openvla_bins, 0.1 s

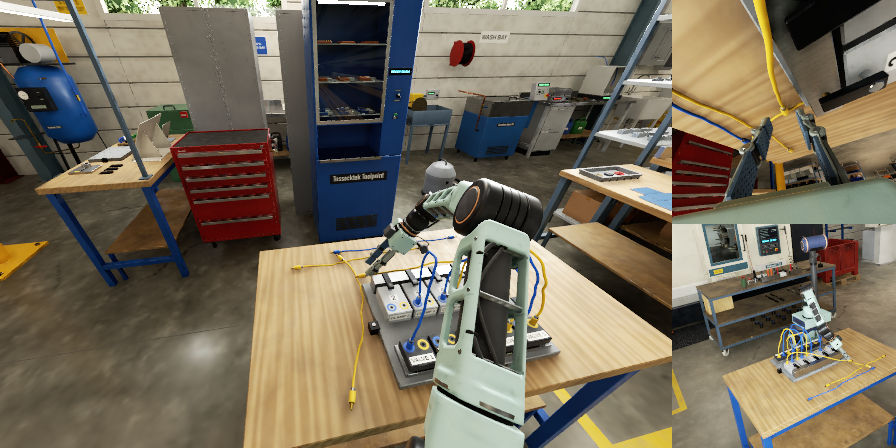R 122 141 881, -54 68 50, -8 55 -83, 44. Base. Head -12 33. Camera 670, 0 -83 -55

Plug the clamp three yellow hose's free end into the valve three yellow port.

128 130 129 128 129 129 81 128 128 128 128 128
